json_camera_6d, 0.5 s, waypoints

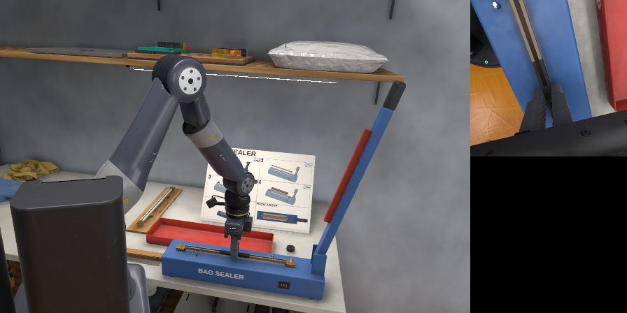R -1 280 1041, -5 95 31, 18 -30 94, 11. Base. Camera 685, 5 -95 -32
{"arm": {"position": [-0.001, 0.280, 1.041], "rotation": [-0.982, -0.103, 0.159, 0.183, -0.295, 0.938], "gripper": 0.011}, "base": [0.000, 0.000, 0.000]}

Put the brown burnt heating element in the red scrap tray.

{"arm": {"position": [-0.005, 0.246, 1.042], "rotation": [-0.982, -0.101, 0.158, 0.181, -0.297, 0.937], "gripper": 0.000}, "base": [0.000, 0.000, 0.000]}
